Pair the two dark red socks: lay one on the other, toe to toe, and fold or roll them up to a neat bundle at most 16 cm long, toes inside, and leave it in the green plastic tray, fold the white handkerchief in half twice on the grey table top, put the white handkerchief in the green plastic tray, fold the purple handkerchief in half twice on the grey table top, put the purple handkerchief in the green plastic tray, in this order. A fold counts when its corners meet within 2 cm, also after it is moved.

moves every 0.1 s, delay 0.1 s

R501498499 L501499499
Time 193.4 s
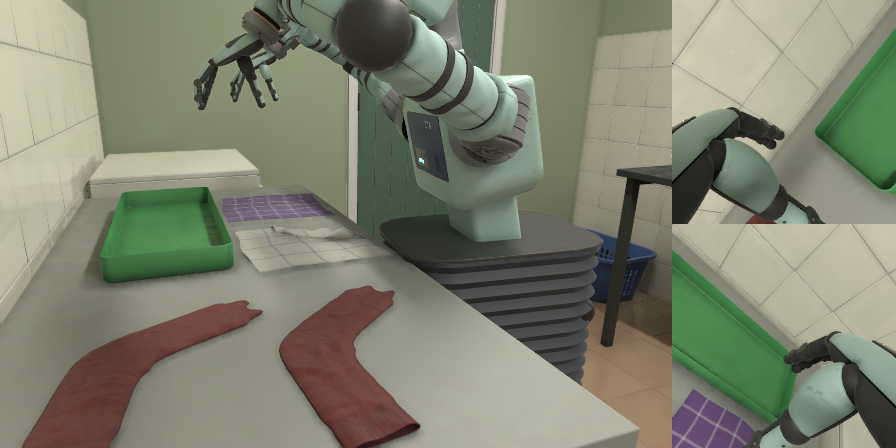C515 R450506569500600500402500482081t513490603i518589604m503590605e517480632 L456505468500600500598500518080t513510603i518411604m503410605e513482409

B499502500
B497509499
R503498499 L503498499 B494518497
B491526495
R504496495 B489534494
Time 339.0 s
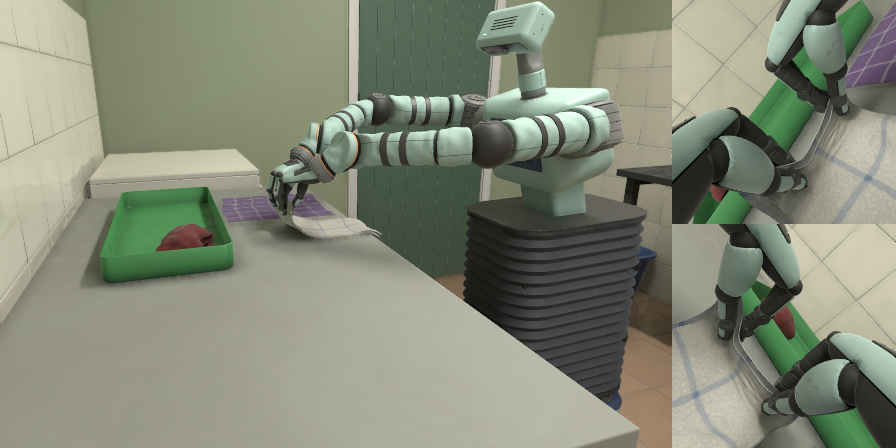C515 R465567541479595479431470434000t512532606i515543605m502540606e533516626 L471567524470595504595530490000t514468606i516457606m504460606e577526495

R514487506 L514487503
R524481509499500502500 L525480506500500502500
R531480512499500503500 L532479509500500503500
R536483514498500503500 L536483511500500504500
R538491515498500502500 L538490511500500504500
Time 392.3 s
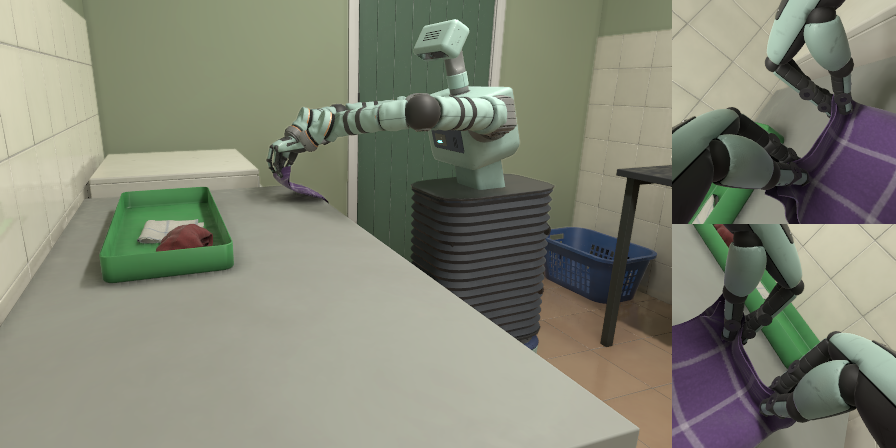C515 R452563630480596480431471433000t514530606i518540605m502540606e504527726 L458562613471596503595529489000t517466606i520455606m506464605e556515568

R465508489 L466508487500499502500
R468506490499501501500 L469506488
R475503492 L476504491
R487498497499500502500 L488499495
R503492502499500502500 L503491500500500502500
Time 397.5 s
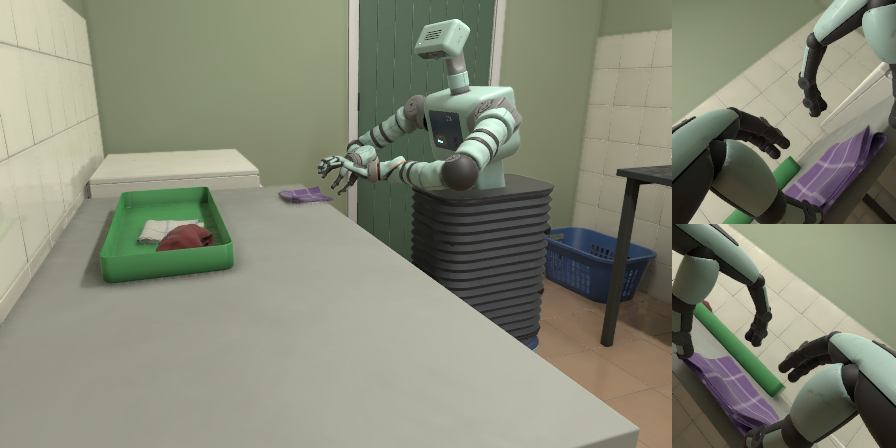C515 R495572646446566448453425454060t512503604i518576605m503576605e524564754 L499572627425566508565575493059t512496605i518425605m503425606e578551555

R508493502497500502500e501501502 L508493503
L504496501500500501500
hold
R501498500
Ri500501500 Lt500502500i500498500m500498500
R502503500499500501500t500494500i500506500m500506500 L502504501500500502500t500507500i500493500m500493500
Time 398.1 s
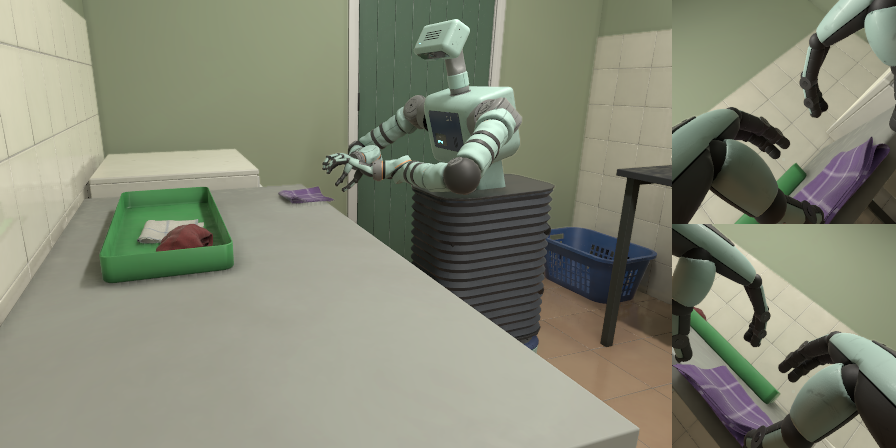C515 R498570647444563446454422457060t512503604i518576605m503576605e525565755 L502569628423563508563578493059t512497605i518425605m503425606e580553554

R503511500498500503500t500492500i500508500m500508500 L504511503501500504500t500508500i500492500m500492500
R501518499496500505500 L505518503501500505500
R499524498495500506500 L504524502501500507500e507517507
R494525497494500506500 L498525500501500509500e504515508
R488522496494500506500 L490522497501500509500
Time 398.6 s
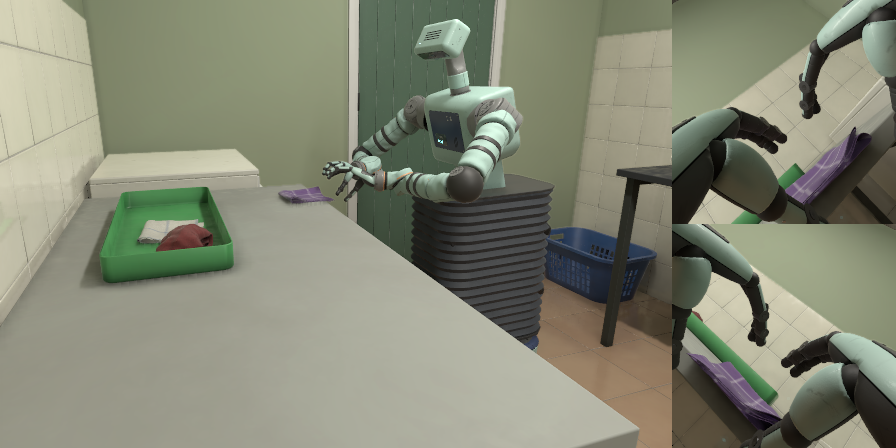C515 R498577646440556443460417461076t512495604i518584605m503583605e530571755 L503577629418557508556582494075t512505605i518416605m503417606e583559557

R486515495496500504500 L486515495500500506500
R485506495498500502500e495501491 L485506494500500503500
R484500495499500502500e491497492 L485500495500500502500
R484498495499500501500e492497492 L484497494
R485497495e493497492 L485497494500500501500
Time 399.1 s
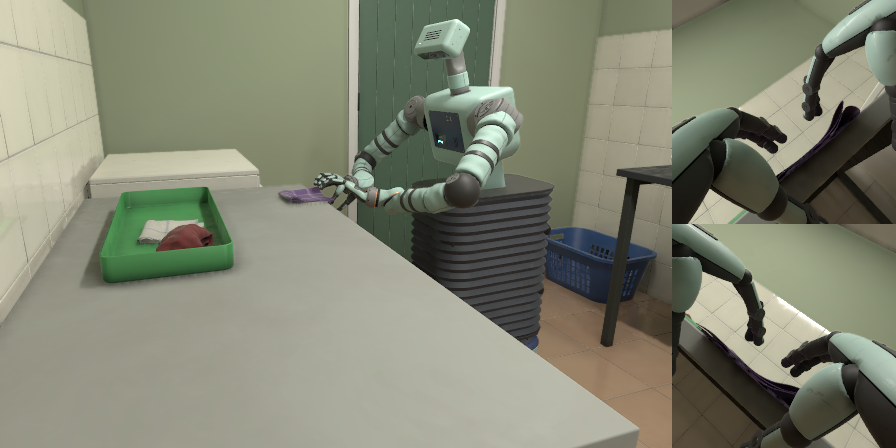C515 R489585643437548439466412467076t512495604i518584605m503584605e531574752 L495584626413548509547588495076t512505605i518416605m503417606e582563560

R487497495499500501500e494497492 L487497495
R492497497 L492497497
L497498499
R500498500
hold
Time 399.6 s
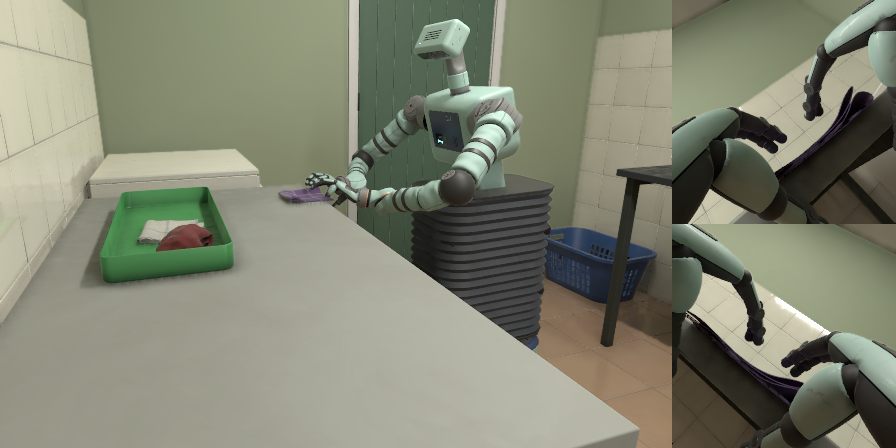C515 R484584641436547438466412468076t512495604i518584605m503584605e529573749 L489584624412547509547588495076t512505605i518416605m503417606e579561561

Rt500502500i500498500m500499500 Li499502500
R501497500t500507500i500493500m500493500 L501498500t501494500i499507500m500506500
R502496500501500500500t500513500i500488500m500488500 L502496500t501489500i500512500m500511500
R502496501t500512500i500488500m500488500 L502495500t500490500i500512500m500511500
R501495501t500503500i500498500m500499500 L501495500t500491500i500505500m500506500
R501495500500500499500t500501500i500499500m500499500 L501496501500500499500t500497500i500504500m500505500
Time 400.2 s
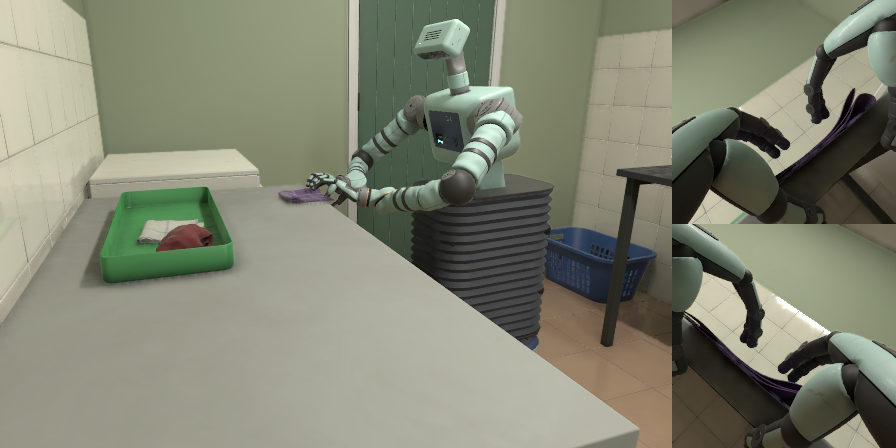C515 R484583641436547439466412467055t512506604i518572605m503573605e528573749 L489583624412547509547588495056t513496605i518428605m503426606e579561560

R501495500t500501500i500499500m500499500 L501496501t500498500
R501495500t501509500i500494500m500496500 L501495500t500498500
R501496500501500500500t500501500i500499500m500499500 L501495500i500502500m500502500
R502497501t500504500i500496500m500495500 Lt500497500i500505500m500505500
Rt500504500i500495500m500495500 L502498501i500505500m500505500
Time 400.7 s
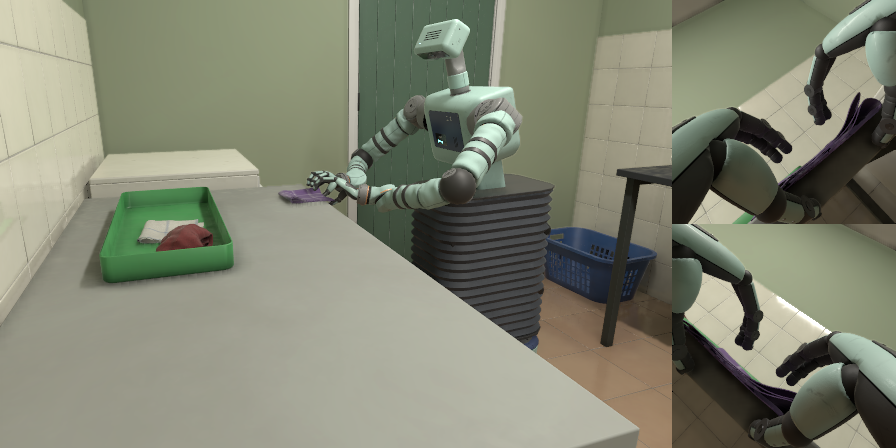C515 R484582641437548439465412466046t513511605i518569605m503571605e528572749 L489582624413548509548588495047t513491605i518432605m503431606e579560560

Rt500504500m500495500 Lt500497500i500505500m500506500
R502498500t500504500i500495500m500495500 Lt500497500i500505500m500506500
Rt500504500i500495500m500495500 L502498500t500496500i500505500m500506500
R502499501t500504500i500495500m500495500 Lt500495500i500505500m500506500
R502499501t500504500i500495500m500495500 L502499501t500495500i500505500m500506500
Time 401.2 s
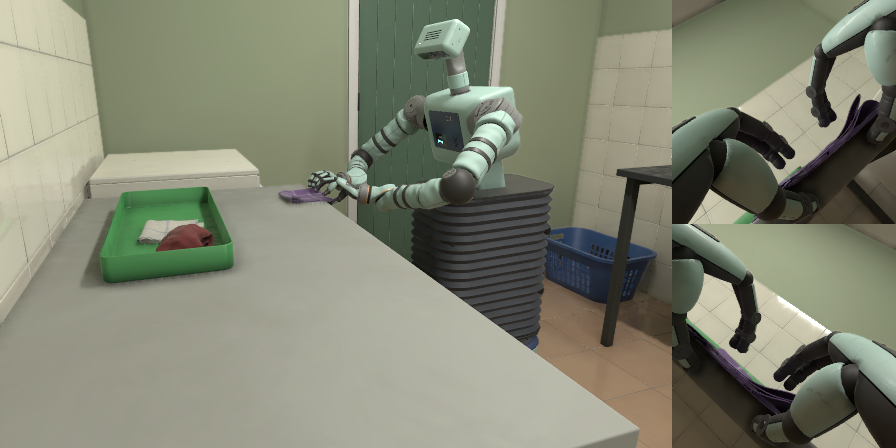C515 R484581641437549439465413466035t513515605i518562605m503564605e528572750 L490581624413548509548588495035t513487605i518439605m503440606e579560560

Rt500504500i500495500m500495500 L502499501t500494500i500505500m500506500
R502498500t500505500i500494500m500495500 L502499501t500494500i500505500m500506500
Rt500505500i500494500m500495500 Lt500494500i500506500m500506500
R502499501t500505500i500494500m500495500 L502498501t500493500i500506500m500506500
R502499501t500505500i500494500m500495500 L503498501t500494500i500506500m500506500
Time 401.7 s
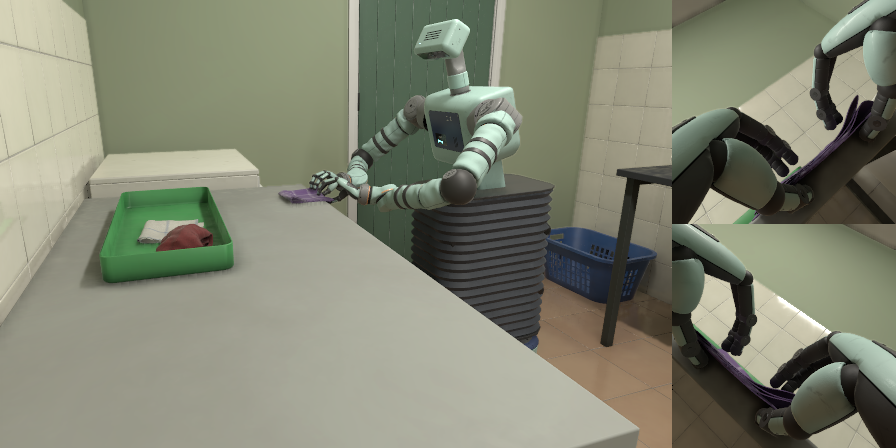C515 R485582642437549439465413466021t513522605i518554606m503556605e528572750 L490582625413548509548588495018t513479605i518447606m503449606e579561560

Rt500505500i500494500m500495500 L502499500t500493500i500506500m500506500
Rt500505500i500494500m500495500 Lt500493499i500506499m500506499
Rt500505500i500494500m500495500 Lt500493499i500506499m500507499
R501498500t500505500i500493499m500494500 Lt499492499i500505499m500507499
R500492500501500499500t500506500i500493498m500494500 L500492500500500498500i500504499
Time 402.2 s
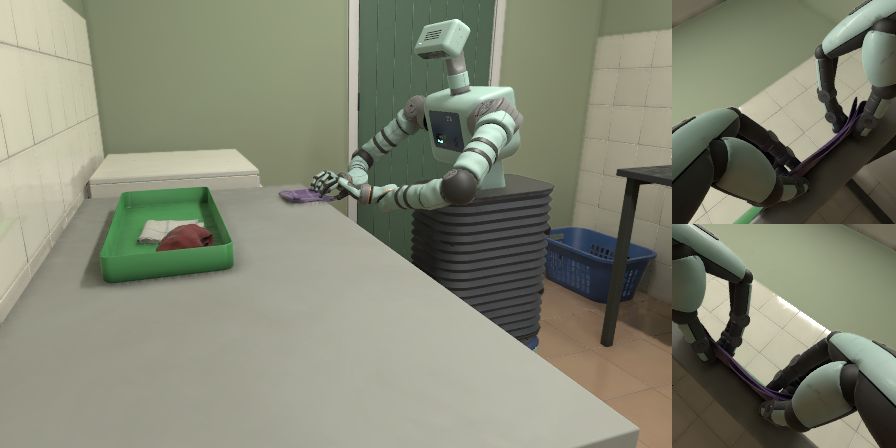C515 R485582642437549439465413466007t513528605i518546606m503548606e528572750 L491582625413548509548588495003t513472605i518456605m503456606e580561560

R500484500503500496500t500507499m500494499 L500484500499500495500t499491499i500505499m501502499e494485494
R500476500505500495500t499509499m500494499 L499476500499500492500t500496499e492478492
R500470499506500494500i499499500m500497499 L499470500499500491500i500505498e492474492
R499465499507500493500t500512496i499494498m501496498 L499465500499500491500t500489497i499505498m501507497e490471492
R497463499507500493500t501519493i498488495m501493496 L497463499499500491500t501482494i499507497m501509496e489468493
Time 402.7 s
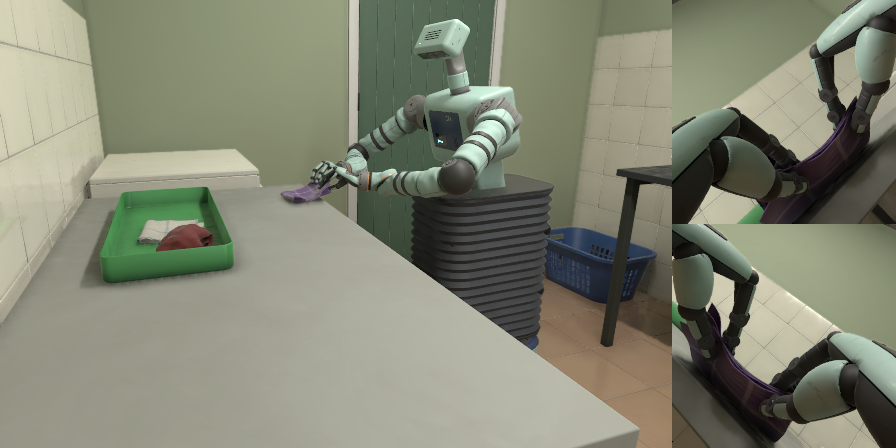C515 R485573642441557443459418461001t513530606i518543606m503543606e523565751 L490573625418557508557582494001t513472606i518458606m503457607e577552557

R493459497507500493500t501522491i498485494m501492496 L493459498499500490500t502477491i498511495m501510495e488462494
R490454496507500493500 L490454497499500490500e487456496
R486454495507500493500 L485453495499500490500e488453498
R481456493507500493500t501523491m501491496 L480455493499500490500e489454501
R471463488506500493500 L471463489499500491500e490460505
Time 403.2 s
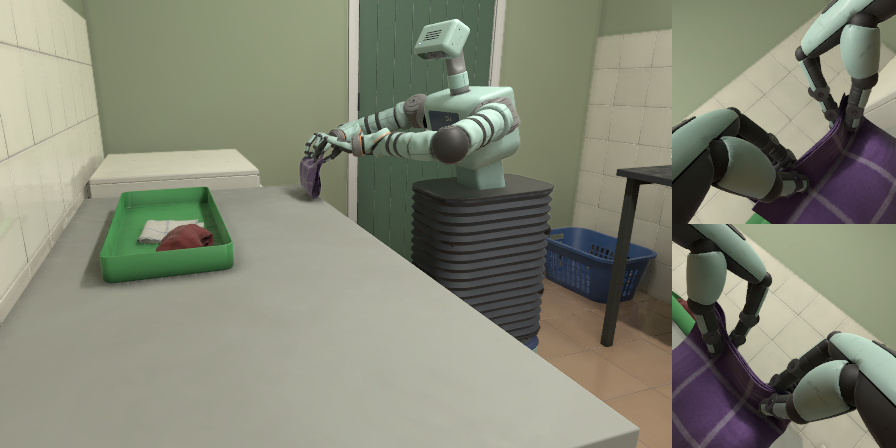C515 R480551640449571451449430450000t514530606i521541605m503543606e511544747 L485551623430571507571570492000t514470606i517457605m507458607e571531554

R461473484505500494500 L462474485499500493500e488470510
R454482482503500496500 L455482482500500495500e486479513
R451490481502500497500 L451489480500500496500e483486517
R450493480502500498500 L449493479500500497500e480489522
R450494480502500498500 L450494479499500497500e477490527
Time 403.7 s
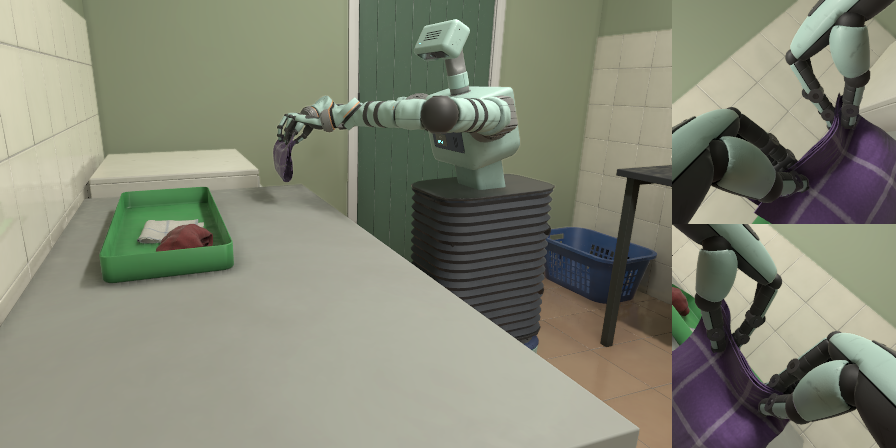C515 R458538631457580458443439445000t514530606i521541605m504543607e505527736 L464538615440580507579560491000t514470606i517457605m507458607e564515559

R453495482502500498500 L454495481499500498500e476489531
R458495484502500499500 L458496483500499498500
R467495487501501499500 L467495486
R477497491 L477496490499500499500t501478492
R488498495 L488498494
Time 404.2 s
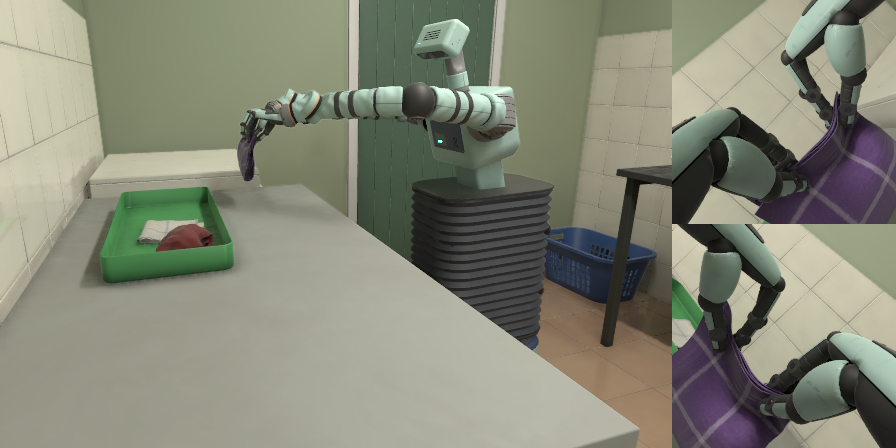C515 R434535622460583461440444443000t514530606i521541605m504543607e504517716 L439536605444583507582556492000t514470606i517457605m507458607e553507575

R497500499 L497498498
hold
R502500501501500500500
hold
hold
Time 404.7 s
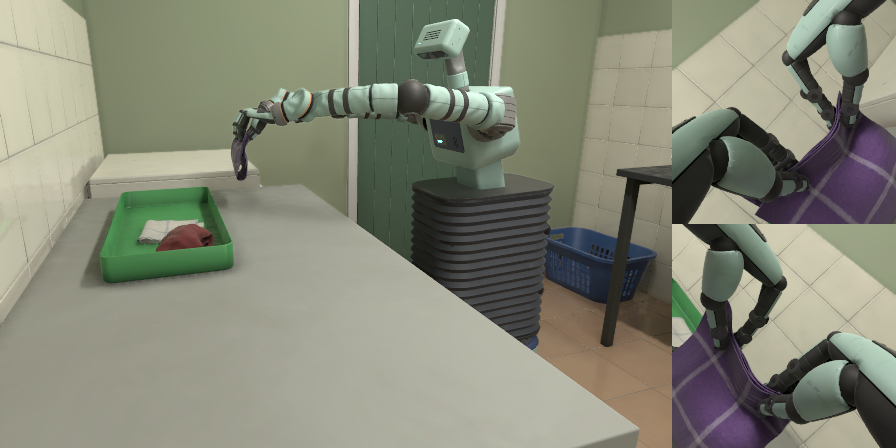C515 R430535620460583461440444443000t515530606i521541605m504543607e504517711 L435535604445583506582556491000t514470606i517457605m507458607e550506580

hold
hold
B501500500
B506502500
B515505500
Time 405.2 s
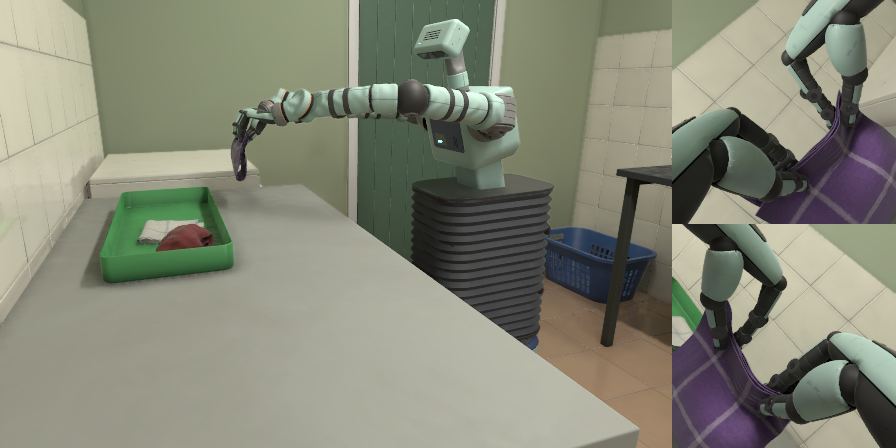C515 R430535620460583461440444442000t515530606i521541605m504543607e504517711 L435535603445583506582556491000t514470606i517457605m507458607e550506580

L501501499500499500500 B524507500
B532510500
B540512500
B546514500
B550515500
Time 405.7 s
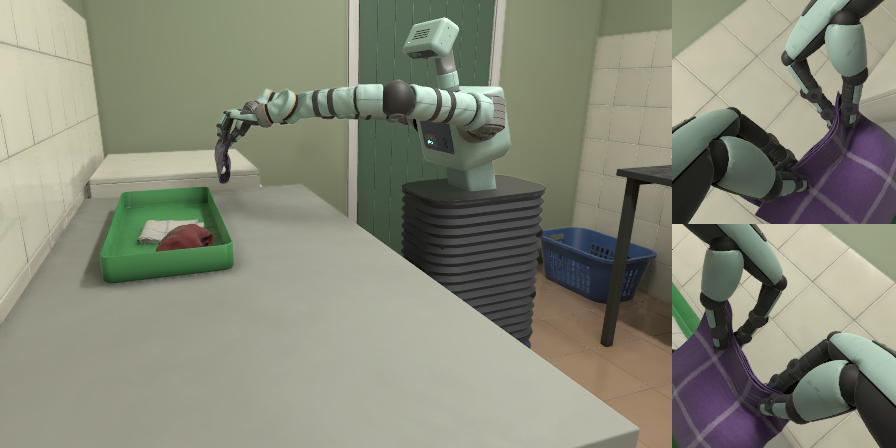C515 R418536611460583461440444442000t515530606i521541605m504543607e492517702 L423535595444583505583556491000t514470606i517457605m507458607e538507571

B553516500
B554517500
B553517500
B551516500
B548514500
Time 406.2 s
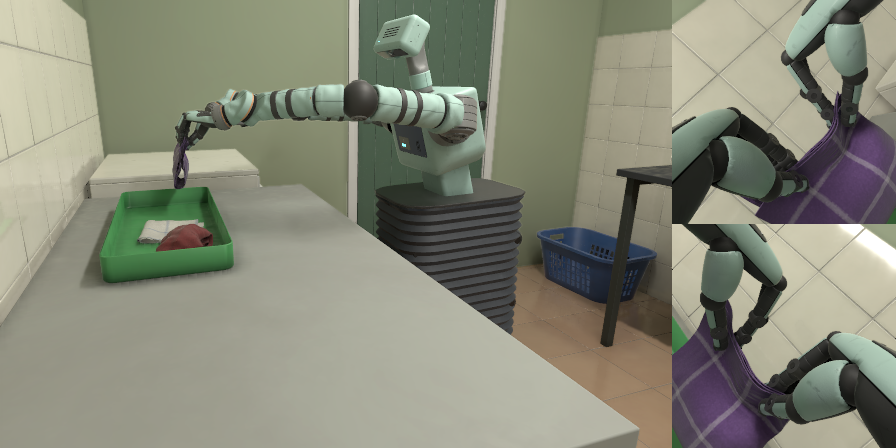C515 R393536593460583461440444442000t515530606i521541605m504543607e468517684 L398536577445583506583556491000t514470606i517457605m507458607e514507553

L505497502 B543513500
B537511500
B529509500
B520506501
B511504500
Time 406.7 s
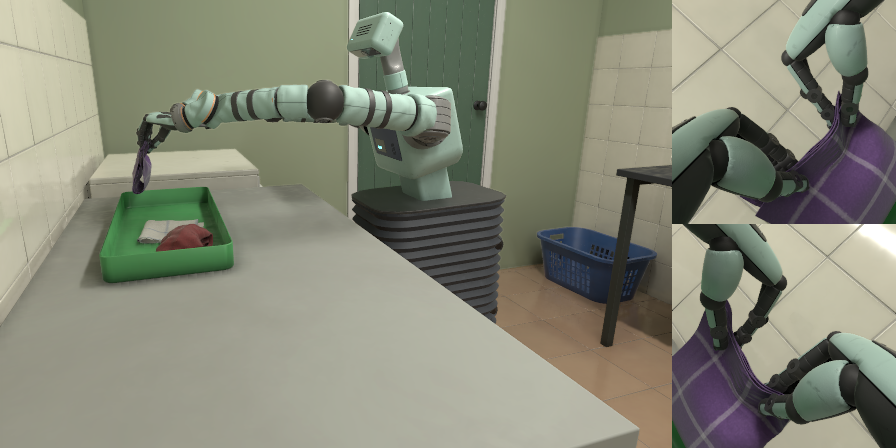C515 R374536579460583461440444442000t515530606i521541605m504543607e449516671 L379536563445583506583556491000t514470606i517457605m507458607e495506539

hold
R505498503 L506498503
hold
hold
hold
